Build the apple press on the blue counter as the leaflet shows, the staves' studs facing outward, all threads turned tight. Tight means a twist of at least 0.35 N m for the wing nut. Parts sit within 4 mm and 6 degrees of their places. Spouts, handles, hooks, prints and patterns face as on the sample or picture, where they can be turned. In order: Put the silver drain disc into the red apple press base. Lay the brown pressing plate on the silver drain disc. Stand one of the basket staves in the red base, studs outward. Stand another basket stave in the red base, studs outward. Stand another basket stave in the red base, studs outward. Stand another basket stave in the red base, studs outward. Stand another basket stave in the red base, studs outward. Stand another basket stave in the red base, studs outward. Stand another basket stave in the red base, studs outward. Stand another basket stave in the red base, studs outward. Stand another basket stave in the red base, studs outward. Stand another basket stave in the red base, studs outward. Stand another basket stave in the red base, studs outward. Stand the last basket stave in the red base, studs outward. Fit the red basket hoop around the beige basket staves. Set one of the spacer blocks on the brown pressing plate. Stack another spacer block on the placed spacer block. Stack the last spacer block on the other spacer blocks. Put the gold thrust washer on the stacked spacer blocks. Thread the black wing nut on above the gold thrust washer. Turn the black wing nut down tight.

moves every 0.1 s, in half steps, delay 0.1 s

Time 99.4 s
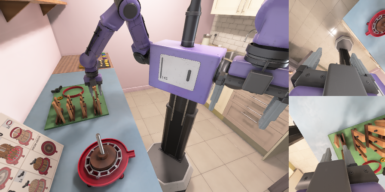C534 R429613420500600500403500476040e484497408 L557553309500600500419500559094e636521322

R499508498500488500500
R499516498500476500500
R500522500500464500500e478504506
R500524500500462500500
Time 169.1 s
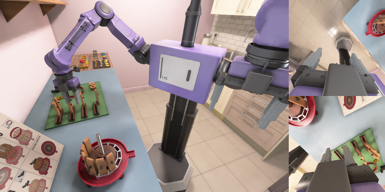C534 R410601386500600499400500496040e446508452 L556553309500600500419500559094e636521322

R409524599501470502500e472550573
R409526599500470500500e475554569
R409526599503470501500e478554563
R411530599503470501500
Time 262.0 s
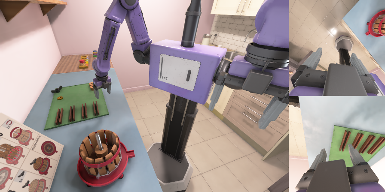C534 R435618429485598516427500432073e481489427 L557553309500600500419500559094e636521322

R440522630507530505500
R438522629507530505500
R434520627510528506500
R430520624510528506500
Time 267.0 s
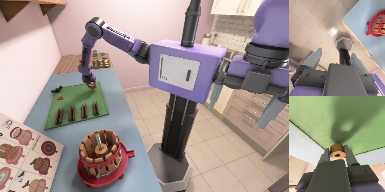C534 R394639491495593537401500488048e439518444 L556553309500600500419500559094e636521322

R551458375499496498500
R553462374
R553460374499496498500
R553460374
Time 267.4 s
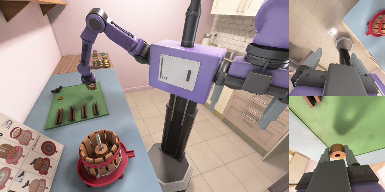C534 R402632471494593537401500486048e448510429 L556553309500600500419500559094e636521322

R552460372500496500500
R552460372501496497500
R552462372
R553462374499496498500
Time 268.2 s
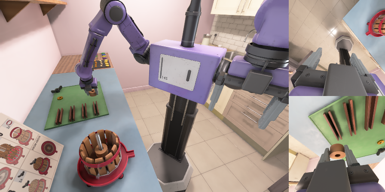C534 R418620432493592537402499482048e471500411 L556553309500600500419500559094e636521322

R552460372
R552460372499496498500
R552460372499496498500e552494487
R552462372e531492501
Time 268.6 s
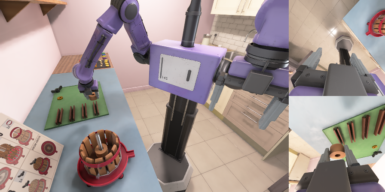C534 R427612409492592537402500480048e486498405 L556553309500600500419500559094e636521322

R552460372499496498500e514490508
R551460370e499492510
R551460370499496498500e498500501
R551460370e491506496
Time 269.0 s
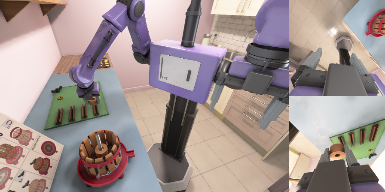C534 R436605388492592537403500478048e488497406 L557553309500600500419500559094e636521322

R552460372497496499500e492512486
R552458372e486516483
R552460372500496500500e487524473
R550460373500496500500e480532468
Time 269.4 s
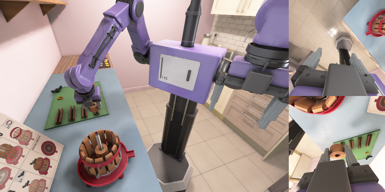C534 R443599370491593537403500476048e487498405 L556553309500600500419500559094e636521322

R551460375e486540459
R551462375499496498500e486546455
R551466375e487560448
R549476378497496499500e480570445
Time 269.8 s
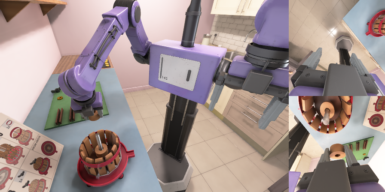C534 R452592346490592537404500474048e484507396 L556553309500600500419500559094e636521322

R536502406498498501500e481568451
R524526441498498501500
R510532474
R504520491
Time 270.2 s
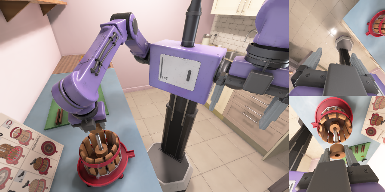C534 R458592331490593536404500472048e482517389 L557553309500600500419500559094e636521322

hold
hold
hold
hold
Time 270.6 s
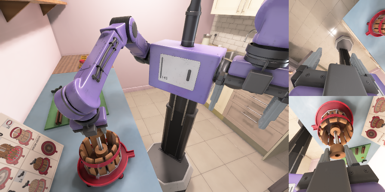C534 R459594330489593536404500472048e482517389 L557553309500600500419500559094e636521322

R497506499
R496512500
R496518500
R498526501
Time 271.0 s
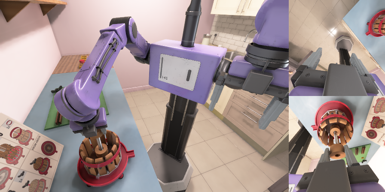C534 R458595330489593536404500472048e481518388 L556553309500600500419500559094e636521322

R500542500e484520495
R500560500e479528491
R500574500
R500580500
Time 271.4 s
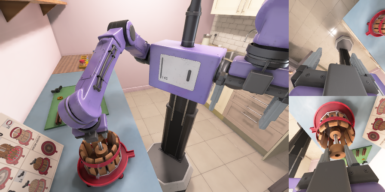C534 R458604330489593536404500472048e479522387 L557553309500600500419500559094e636521322

R500582500
R500576500
R500558500
R500538500
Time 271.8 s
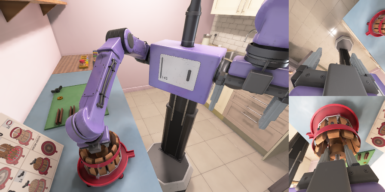C534 R458617330490593536404500472048e478528384 L557553309500600500419500559094e636521322

hold
hold
hold
hold
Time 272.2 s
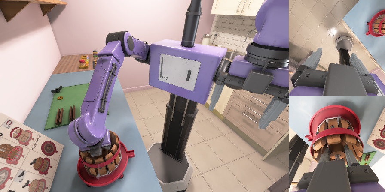C534 R458618330489593536404500472048e478529384 L557553309500600500419500559094e636521322

R500502500500500500510
hold
hold
hold
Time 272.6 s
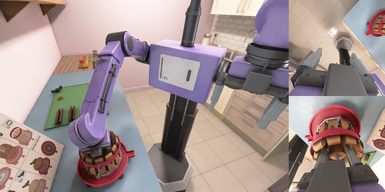C534 R458619330490593536404500472058e478529384 L556553309500600500419500559094e636521322

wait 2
R501472502500502500500
R499442507500504500500
R490410526500508500500
R479400553500510500516
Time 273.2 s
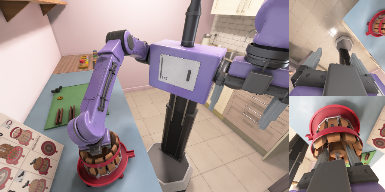C534 R458614330490593536404500473058e478524386 L556553309500600500419500559094e636521322

R466416586500512500500
R455444612500514500500
R448476628502514499500
R445498634502514499500e462436583
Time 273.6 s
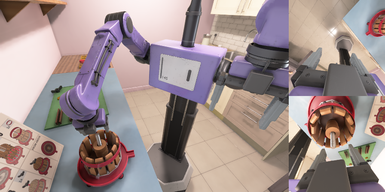C534 R454601341492593536402499479074e476512394 L557553309500600500419500559094e636521322

R445514634502514499500
R445522634502514499500
R445524634502514499500
R445524634502514499500
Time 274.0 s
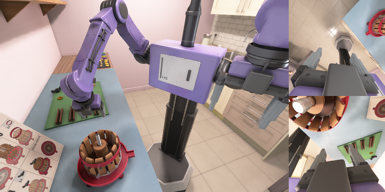C534 R444603366495593537401500488074e469501411 L556553309500600500419500559094e636521322

R447524633500514500500
R447524633500514500500
R446524632500512500500
R446524632502514499500
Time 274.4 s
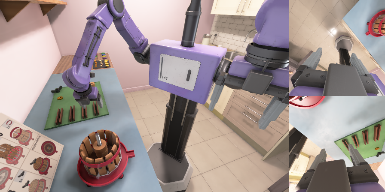C534 R435607388499593537400500496074e464498423 L556553309500600500419500559094e636521322

R446526632503514501500e472496569
R447526633503514501500
R446524632501512502500
R444524633500512500500
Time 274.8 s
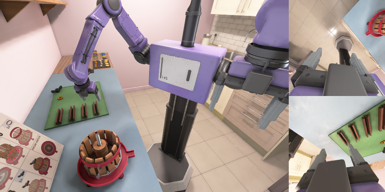C534 R426611410502593537400500504074e459497434 L556553309500600500419500559094e636521322

R446524632500512500500
R446524632501514502500
R446524632501514502500
R444524633501514502500
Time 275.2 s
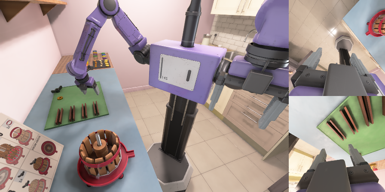C534 R417615432505593537401501511074e456499444 L556553309500600500419500559094e636521322

R445524634503514501500e477518524
R442524634503514501500e477520513
R444524633503514501500e473524506
R443522631501512502500e469530518
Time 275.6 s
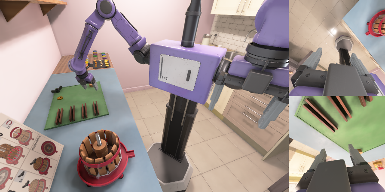C534 R409619451508593536402501518074e453501449 L556553309500600500419500559094e636521322

R444522633501512502500e467536530
R442522634501512502500e464542530
R442524634501514502500e463548539
R442524634501514502500
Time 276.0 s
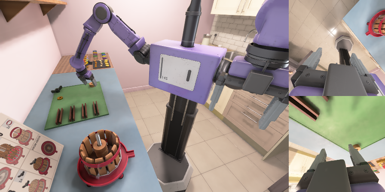C534 R399623475511593536404501526074e446509454 L557553309500600500419500559094e636521322

R442524634501514502500
R444524633501514502500e465568552
R443526631501512502500
R445530625501512502500
